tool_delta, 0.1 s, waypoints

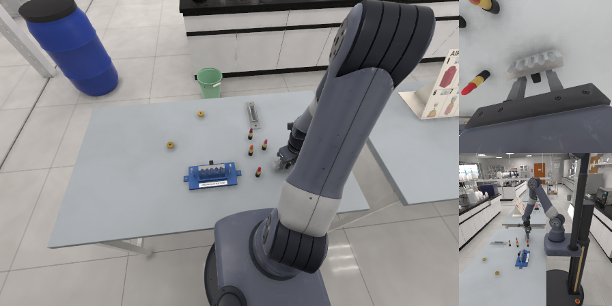R 233 696 376, 0 100 -1, 91 0 41, 42. Base. Head -7 58. Camera 735, 0 85 52, 100 0 0

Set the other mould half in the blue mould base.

R500499510499500501500 B500500500 E498496
